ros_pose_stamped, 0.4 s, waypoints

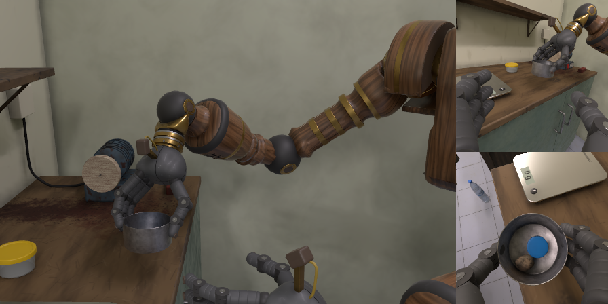R 666 -417 876, 55 33 -77, 50 -86 -1, 77, tips 0 -47 145, 23 44 147, 0 48 147, -23 44 147. L 699 -182 888, 7 -100 3, -100 -7 0, 108, tips 0 64 145, 23 -61 147, 0 -62 147, -23 -61 147. Camera 1079 216 1228, -67 -69 -28, -72 69 -1
right_pose: {position: {x: 0.6664, y: -0.4169, z: 0.8757}, orientation: {x: -0.908, y: -0.243, z: -0.329, w: 0.092}}
right_gripper: {position: 0.0770}
right_thumb: {thumb_x: 0.0000, thumb_y: -0.0472, thumb_z: 0.1450}
right_index: {index_x: 0.0230, index_y: 0.0438, index_z: 0.1466}
right_middle: {middle_x: 0.0000, middle_y: 0.0476, middle_z: 0.1465}
right_ring: {ring_x: -0.0230, ring_y: 0.0445, ring_z: 0.1467}
left_pose: {position: {x: 0.6992, y: -0.1822, z: 0.8876}, orientation: {x: 0.508, y: -0.475, z: 0.526, w: 0.490}}
left_gripper: {position: 0.1076}
left_thumb: {thumb_x: 0.0000, thumb_y: 0.0636, thumb_z: 0.1449}
left_index: {index_x: 0.0230, index_y: -0.0614, index_z: 0.1467}
left_middle: {middle_x: 0.0000, middle_y: -0.0617, middle_z: 0.1467}
left_ring: {ring_x: -0.0230, ring_y: -0.0614, ring_z: 0.1466}

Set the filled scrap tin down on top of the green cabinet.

right_pose: {position: {x: 0.6562, y: -0.4642, z: 0.8341}, orientation: {x: -0.908, y: -0.243, z: -0.328, w: 0.091}}
right_gripper: {position: 0.0623}
right_thumb: {thumb_x: 0.0000, thumb_y: -0.0329, thumb_z: 0.1440}
right_index: {index_x: 0.0230, index_y: 0.0371, index_z: 0.1465}
right_middle: {middle_x: 0.0000, middle_y: 0.0364, middle_z: 0.1464}
right_ring: {ring_x: -0.0230, ring_y: 0.0373, ring_z: 0.1466}
left_pose: {position: {x: 0.6992, y: -0.1822, z: 0.8877}, orientation: {x: 0.508, y: -0.475, z: 0.526, w: 0.490}}
left_gripper: {position: 0.1079}
left_thumb: {thumb_x: 0.0000, thumb_y: 0.0639, thumb_z: 0.1449}
left_index: {index_x: 0.0230, index_y: -0.0618, index_z: 0.1466}
left_middle: {middle_x: 0.0000, middle_y: -0.0621, middle_z: 0.1466}
left_ring: {ring_x: -0.0230, ring_y: -0.0617, ring_z: 0.1465}
